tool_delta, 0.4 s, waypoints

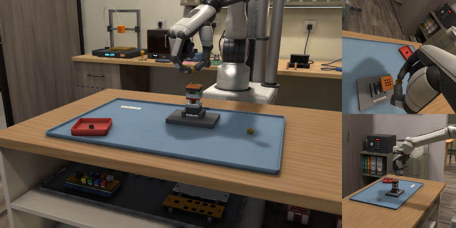R 62 165 908, 4 100 1, -88 4 -48, 3, tips 24 48 154, 26 83 157, 9 63 92, -15 60 82, -31 58 74. Base. Camera 312, 0 30 95, 100 -1 0

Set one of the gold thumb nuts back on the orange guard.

R494502518500499505497t500504499i501497499m500500500r500500500l501500500 B500500500
